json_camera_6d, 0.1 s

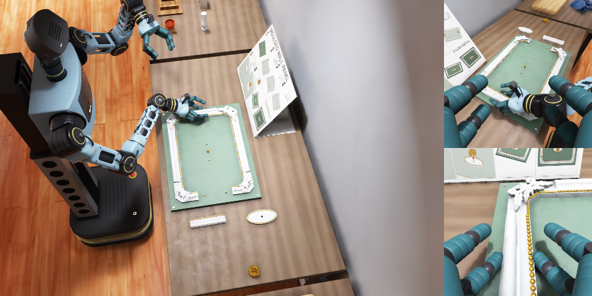R -89 -167 1793, 85 12 51, 17 86 -49, 55, tips 19 -36 131, 19 35 131, -19 23 132, -19 -23 132. L -236 -387 1575, 53 84 11, -77 54 -34, 63, tips 19 40 131, 19 -39 131, -19 -39 131, -19 39 131. Base. Camera 1486, 1 -53 -85
{"right": {"position": [-0.089, -0.167, 1.793], "rotation": [0.492, -0.504, -0.710, 0.171, 0.856, -0.488], "gripper": 0.055, "thumb": [0.019, -0.036, 0.131], "index": [0.019, 0.035, 0.131], "middle": [-0.019, 0.023, 0.132], "ring": [-0.019, -0.023, 0.132]}, "left": {"position": [-0.236, -0.387, 1.575], "rotation": [0.343, -0.099, -0.934, -0.772, 0.536, -0.341], "gripper": 0.063, "thumb": [0.019, 0.040, 0.131], "index": [0.019, -0.039, 0.131], "middle": [-0.019, -0.039, 0.131], "ring": [-0.019, 0.039, 0.131]}, "base": [0.000, 0.000, 0.000]}

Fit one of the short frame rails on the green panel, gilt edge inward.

{"right": {"position": [-0.089, -0.166, 1.794], "rotation": [0.492, -0.504, -0.710, 0.172, 0.856, -0.488], "gripper": 0.055, "thumb": [0.019, -0.036, 0.131], "index": [0.019, 0.036, 0.131], "middle": [-0.019, 0.023, 0.132], "ring": [-0.019, -0.022, 0.132]}, "left": {"position": [-0.235, -0.387, 1.575], "rotation": [0.343, -0.099, -0.934, -0.772, 0.536, -0.341], "gripper": 0.063, "thumb": [0.019, 0.040, 0.131], "index": [0.019, -0.039, 0.131], "middle": [-0.019, -0.040, 0.131], "ring": [-0.019, 0.040, 0.131]}, "base": [0.000, 0.000, 0.000]}
